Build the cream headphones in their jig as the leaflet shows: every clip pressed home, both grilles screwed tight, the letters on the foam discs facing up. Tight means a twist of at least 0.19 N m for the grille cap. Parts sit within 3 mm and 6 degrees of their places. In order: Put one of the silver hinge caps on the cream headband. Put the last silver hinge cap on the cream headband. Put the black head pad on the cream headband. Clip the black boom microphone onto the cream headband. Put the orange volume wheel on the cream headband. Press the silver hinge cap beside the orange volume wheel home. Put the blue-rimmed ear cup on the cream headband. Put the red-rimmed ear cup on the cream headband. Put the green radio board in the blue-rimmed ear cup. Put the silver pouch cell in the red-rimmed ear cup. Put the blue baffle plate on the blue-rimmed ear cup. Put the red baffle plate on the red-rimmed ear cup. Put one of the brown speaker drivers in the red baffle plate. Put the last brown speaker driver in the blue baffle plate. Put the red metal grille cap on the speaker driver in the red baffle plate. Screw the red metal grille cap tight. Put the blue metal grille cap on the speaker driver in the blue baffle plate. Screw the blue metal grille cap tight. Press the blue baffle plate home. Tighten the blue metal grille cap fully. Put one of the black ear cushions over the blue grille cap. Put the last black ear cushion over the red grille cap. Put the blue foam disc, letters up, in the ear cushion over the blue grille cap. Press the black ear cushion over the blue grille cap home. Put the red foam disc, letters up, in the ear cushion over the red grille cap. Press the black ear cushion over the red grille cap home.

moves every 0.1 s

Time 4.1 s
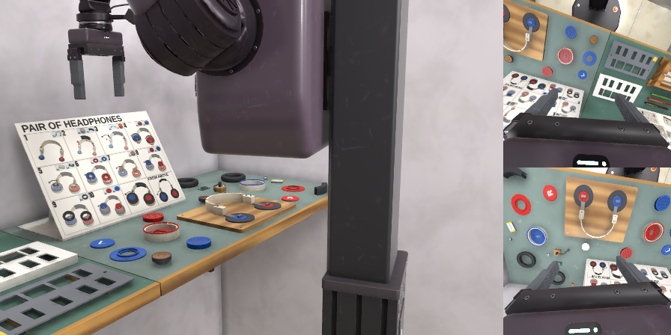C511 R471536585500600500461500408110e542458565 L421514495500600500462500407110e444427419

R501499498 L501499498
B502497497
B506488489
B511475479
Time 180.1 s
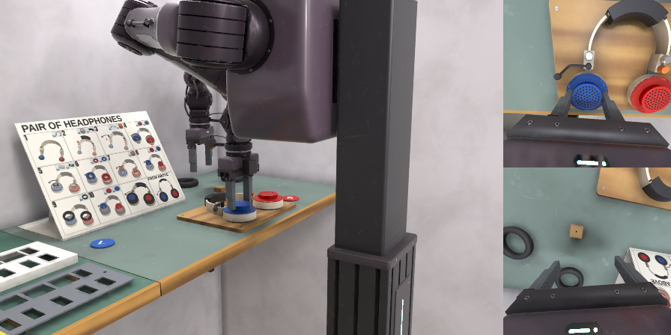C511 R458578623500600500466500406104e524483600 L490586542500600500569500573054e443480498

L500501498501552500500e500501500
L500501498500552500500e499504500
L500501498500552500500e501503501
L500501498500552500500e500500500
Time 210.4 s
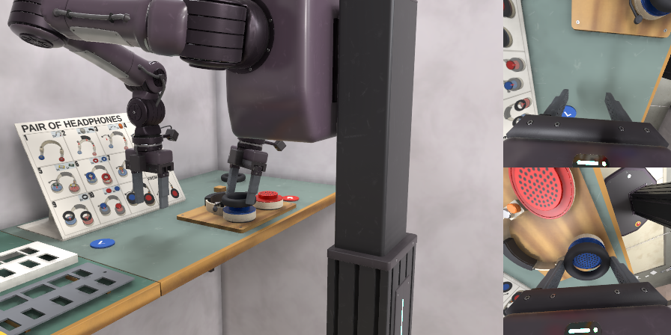C511 R490582542479597487553500415086e551492603 L439578519500600500582500443070e412478457

R500508499
R501508499
R501507499
R500506499
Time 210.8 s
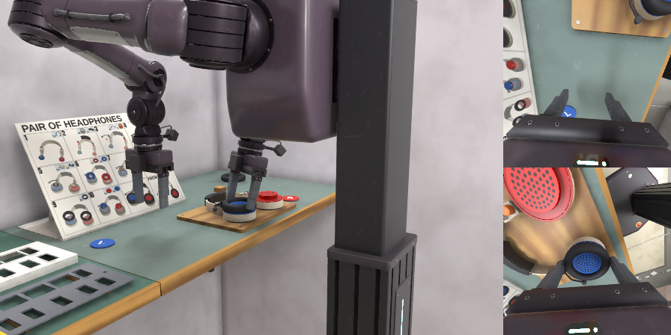C511 R490585542479597487553500415086e552494603 L439578519500600500582500443070e412478457

hold
hold
hold
hold
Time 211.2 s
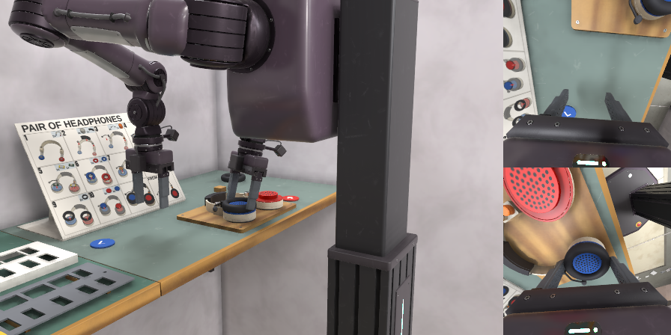C511 R490585542479597487553500415086e552494603 L439578519500600500582500442070e412478457

R500503499 L500499499
R500501499501500500514
R500501499501500500510e494496501
Re495497501
hold
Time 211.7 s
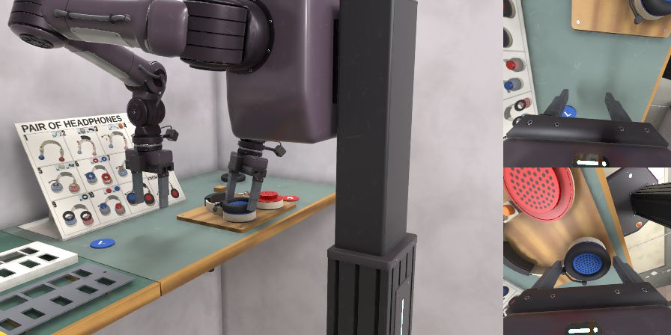C511 R490586542479597487553500415100e551493603 L439578519500600500582500443070e412478457

R500499498500500500500
hold
hold
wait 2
R501490501
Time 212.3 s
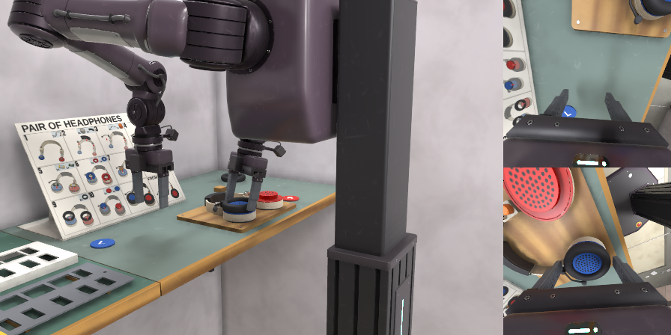C511 R490586542479597487553500415096e551493603 L439578519500600500582500443070e412478457

R501481506
R499478521
R498480537500501500508
R498489547500503499500
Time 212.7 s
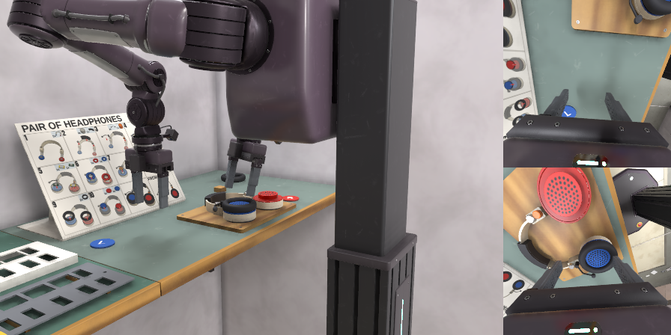C511 R489577551479597487552500415096e561489602 L439578519500600500582500443070e412478457

R497498552501504499500
R496502554501506499500
R497503554501508498500
R497503553501508498500
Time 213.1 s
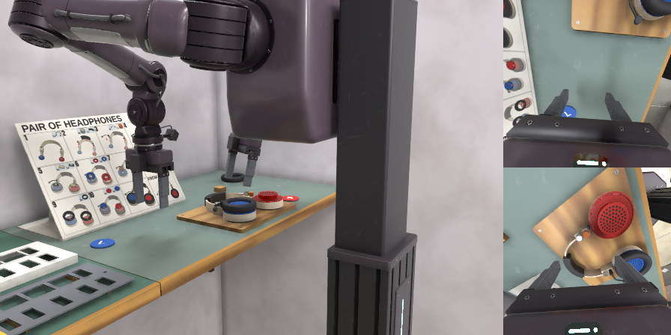C511 R488577572480597489546500411104e570488600 L439578519500600500582500443070e412478457

R497503553502508498500
R498503554502509498500e496496503
R497503553501509498500
R497502553501509498500
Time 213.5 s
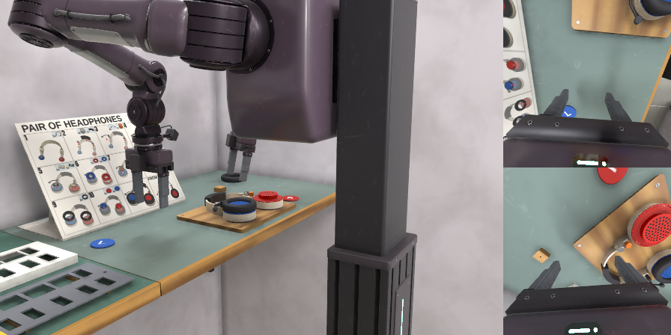C511 R486579599482598493533499405104e569487600 L439578519500600500582500443070e412478457

R497503553501509498500
R497503553501509499500
R497503553501509498500
R498502553502509498500
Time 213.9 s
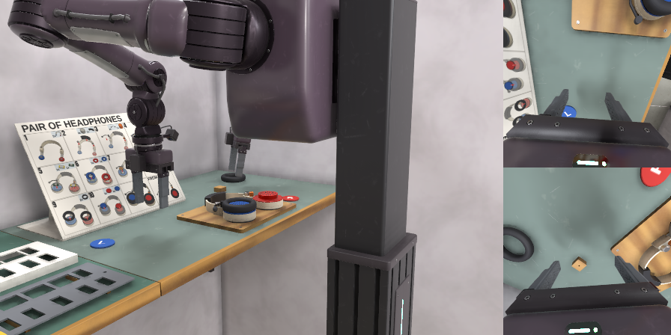C511 R485581624485599496519499402104e561488602 L439578519500600500582500443070e412478457

R498502553502509498500e469498505
R498503553501508498500
R496502553501507499500
R497504549501505499500
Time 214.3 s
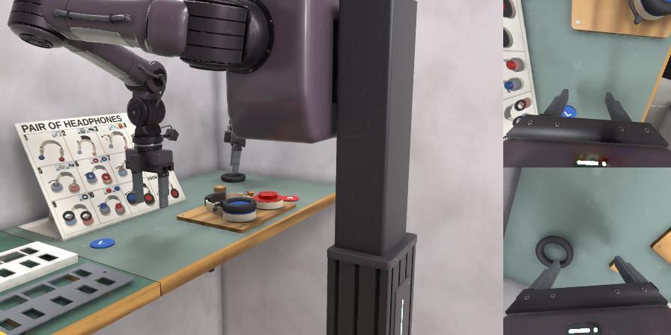C511 R483583648487599498507499400104e547488603 L439578519500600500582500443070e412478457

R499506544501504499500e444509495
R499507534e447514490
R498506522
R499507509
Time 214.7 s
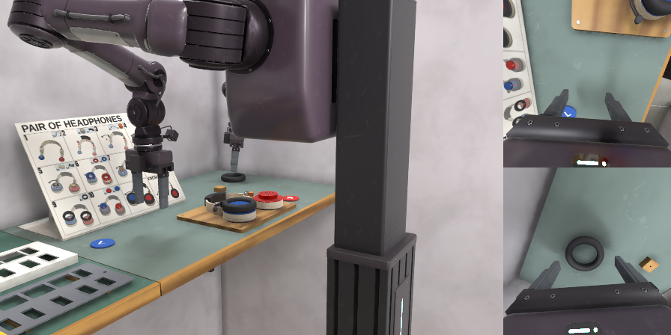C511 R483587664488599499504499400104e526493600 L439578519500600500582500443070e412478457

R500504501
R502503498
hold
hold
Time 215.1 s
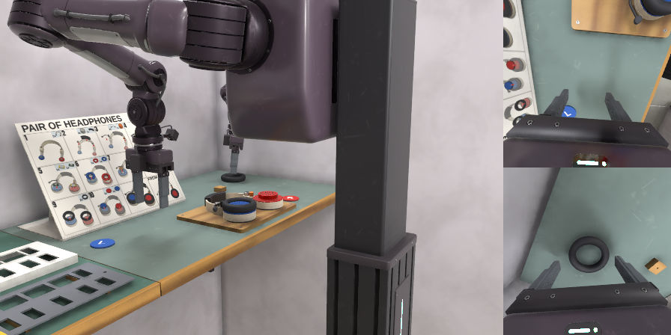C511 R482588665488599499504500400104e523496599 L439578519500600500582500443070e412478457

hold
hold
hold
R503498494
hold
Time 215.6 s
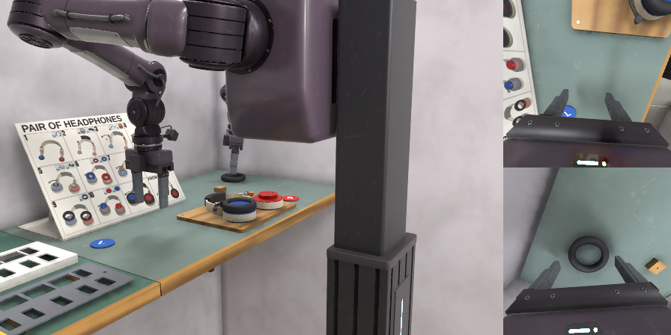C511 R482589664488599499504500400104e524495599 L439578519500600500582500443070e412478457

hold
hold
R501498496
hold
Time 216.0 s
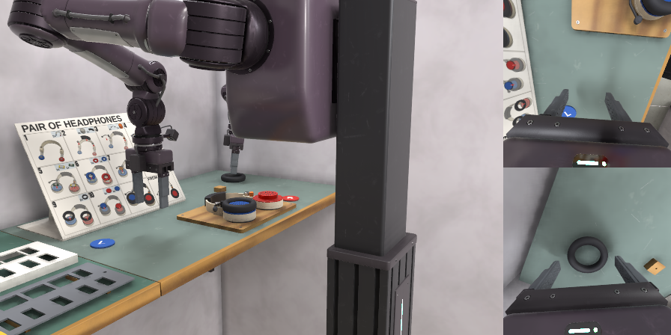C511 R483589664488599499504500400104e525495600 L439578519500600500582500443070e412478457

hold
hold
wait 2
R502506496
R502514496
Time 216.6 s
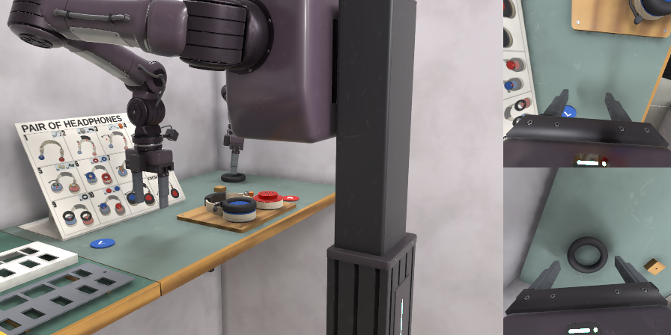C511 R483590664488599499504500400104e525496599 L439578519500600500582500443070e412478457

R502515496
R501510496
R501504496
hold
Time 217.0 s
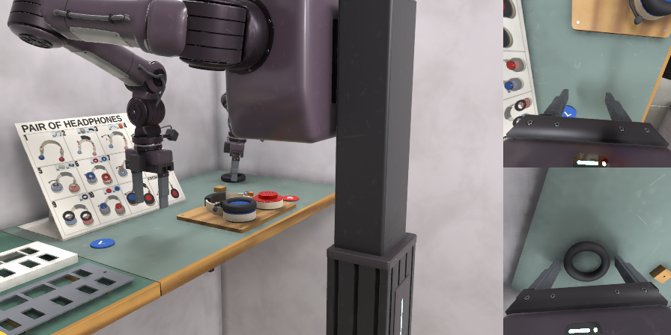C511 R483595664488599499504500400104e523499598 L439578519500600500582500443070e412478457

hold
R501498497500500500460
R501498497500500500460
R501499496500500500460
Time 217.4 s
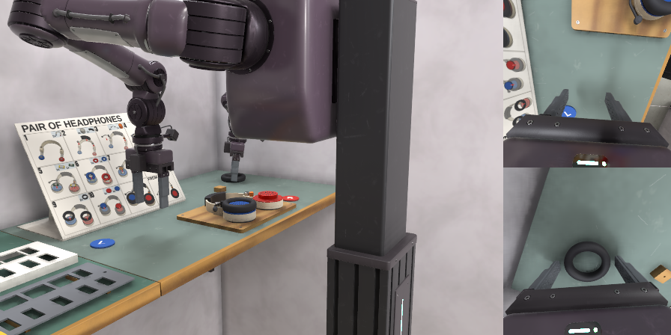C511 R483595664488599499504500400104e522500598 L439578519500600500582500443070e412478457

hold
R502498496
R502498497501500500460
R502498497501500500490
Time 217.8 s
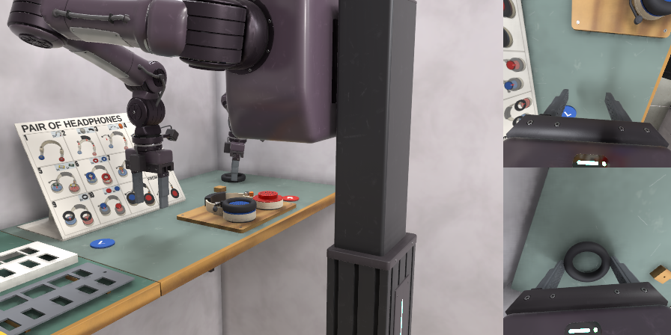C511 R483595664488599500504500400087e523500598 L439578519500600500582500443070e412478457

R501498496500500500490
R501498496500500500490
hold
hold
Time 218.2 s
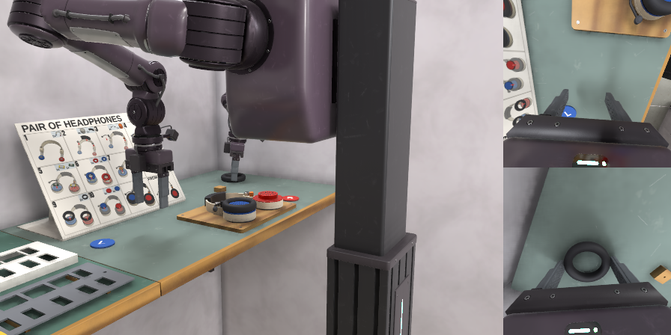C511 R483595664488599500504500400087e523499598 L439578519500600500582500443070e412478457

hold
hold
R504493491
R506488483
R509487472499500500500
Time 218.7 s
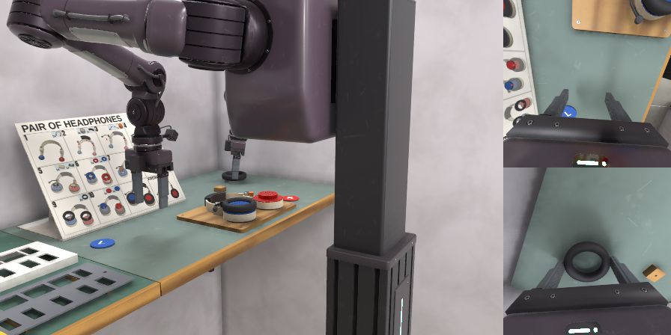C511 R484592660488599500504500400087e531496601 L439578519500600500582500443070e412478457

R510488464499500500500e545495507
R511488459
R513490452
R512491447
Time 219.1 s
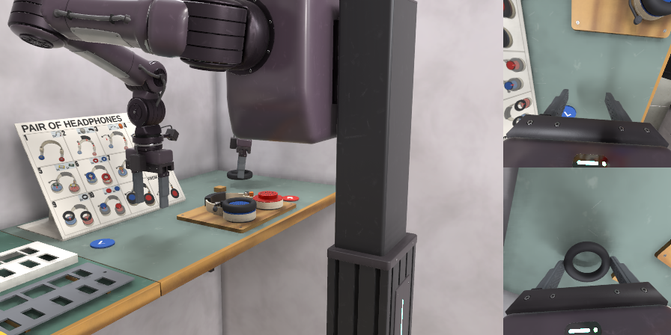C511 R490588641488599500504501400087e554493603 L439578519500600500582500443070e412478457

R513491446
R514492446
R514492446
R514492446
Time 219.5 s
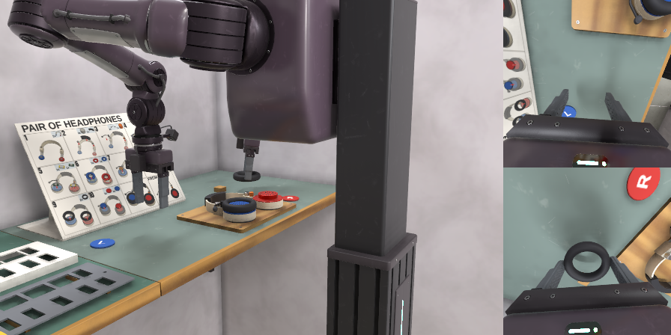C511 R496584619488599500504501400087e570491600 L439578519500600500582500443070e412478457

R515492446
R515492446
R514492447500501500500
R514493447
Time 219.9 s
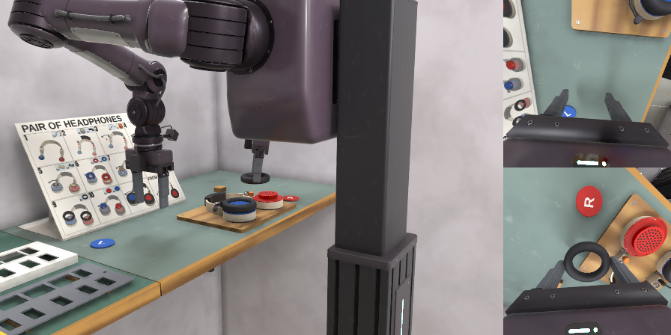C511 R501581598487599500503501400087e580490596 L439578519500600500582500443070e412478457

R514493447
R514493449
R513494451
R511497458
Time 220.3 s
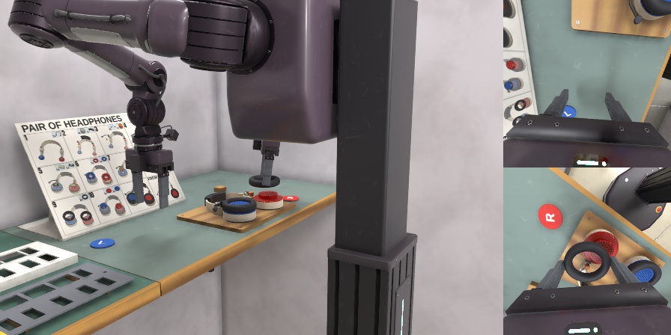C511 R508578574487599500503501400087e585489594 L439578519500600500582500443070e412478457

R508502470
R505505481
R502506491
R501505497
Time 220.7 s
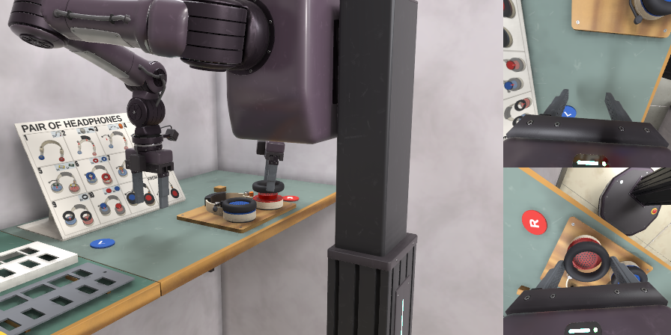C511 R510580568488599500503500400087e584490594 L439578519500600500582500443070e412478457

hold
hold
hold
hold
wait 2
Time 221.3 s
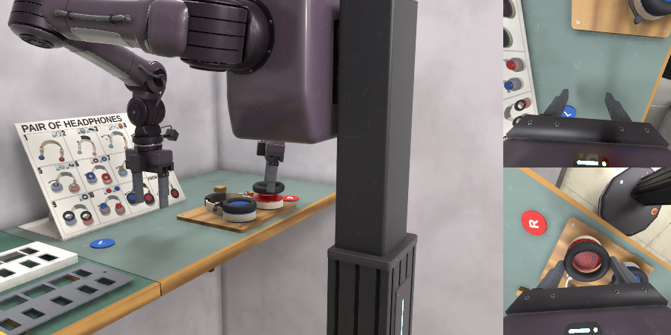C511 R510581568488599500503500400086e584490594 L439578519500600500582500443070e412478457

R499500500
R499500501
hold
R500499500
R500499499
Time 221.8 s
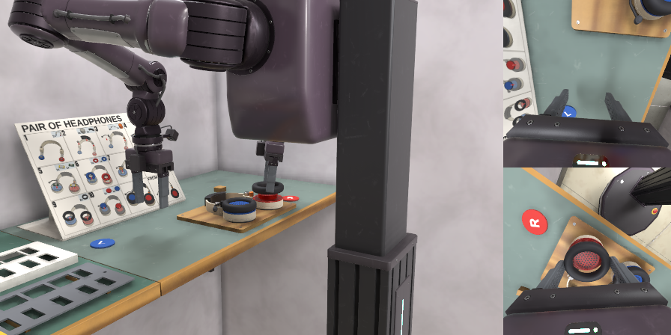C511 R509581568488599500503500400086e584490594 L439578519500600500582500443070e412478457

hold
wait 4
R500501499
R500503499
R500505499
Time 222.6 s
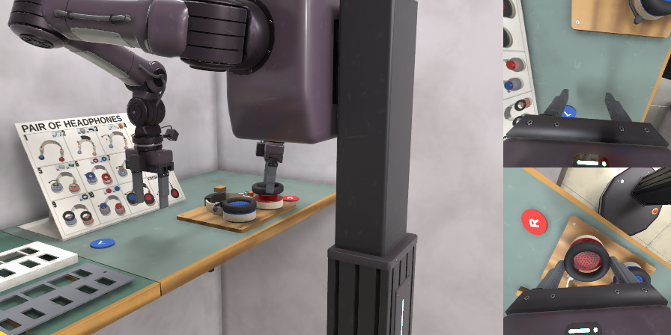C511 R509582568488599500503500400086e583490594 L439578519500600500582500443070e412478457

R500507499
R501508499
R501508499
R500507499
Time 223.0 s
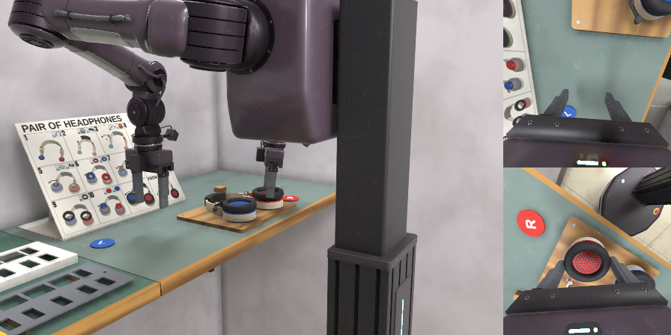C511 R509585569488599500503500400086e583491595 L439578519500600500582500443070e412478457

R500506498
hold
hold
R500503498
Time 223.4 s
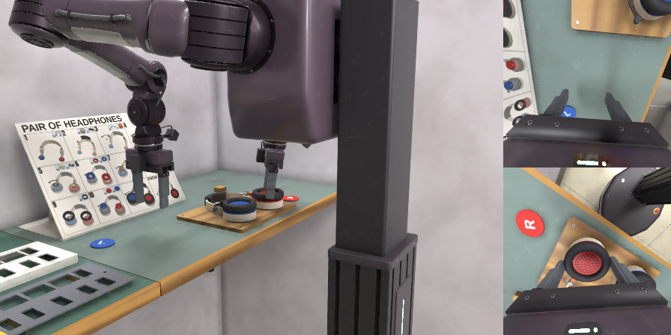C511 R510585569487599500503500400086e583491595 L439578519500600500582500442070e412478457

R500501498500500499514
R500501498500500500510
hold
hold
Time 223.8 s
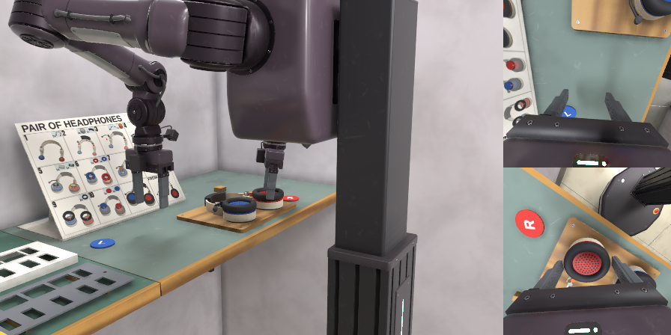C511 R509586569487599500503500400099e583491595 L439578519500600500582500443070e412478457

hold
hold
hold
hold
R501490501 L492502494
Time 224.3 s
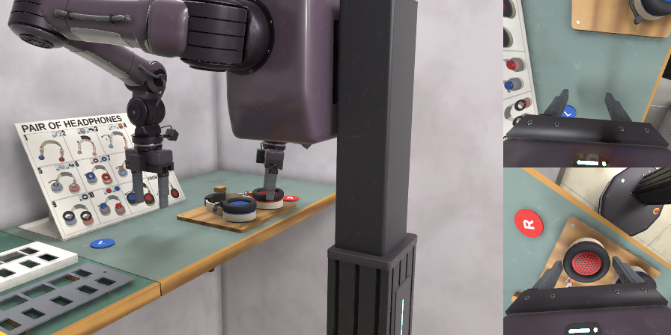C511 R509586568487599500503500400096e582491595 L439578519500600500582500443070e412478457

R503481506500500499500 L482506489
R508480517500500497500 L470510483
R514485528501499494474 L460513478
R514491529501499492500 L457515477
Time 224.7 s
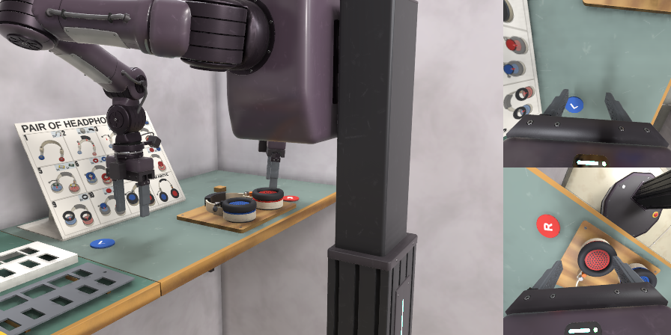C511 R513579576492600500504500400096e587489592 L427582512500600500582500443070e410479448

R511496522500500492500 L461516479
R507499514500500494500 L471515484
R504500507 L481513489
R503500503 L492510494
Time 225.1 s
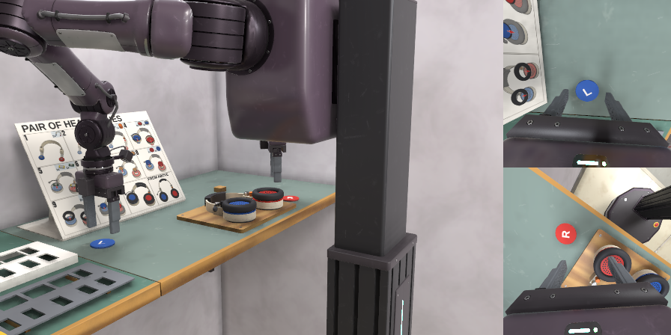C511 R516578583500600500504500400079e585489593 L414588506501600500582500442070e409482441

L498507497
hold
hold
hold
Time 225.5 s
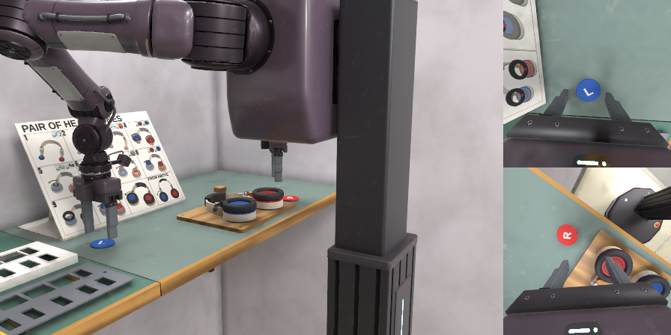C511 R516578584500600500504500400070e586489593 L413591505500600500582500442070e409483441

hold
R500499498
hold
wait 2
L502506498
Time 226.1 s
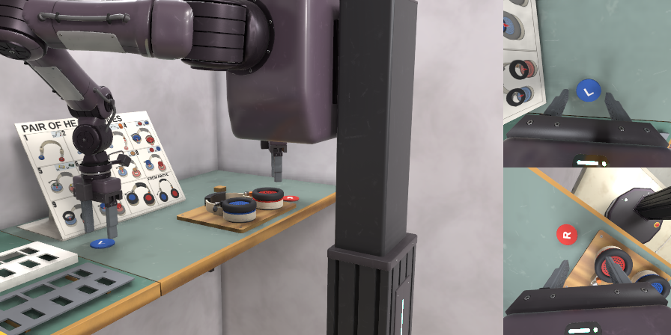C511 R516578584500600500504500400070e586489593 L413591505500600500582500443070e409483441

L503512497
L503512497
L501508498
L500504498
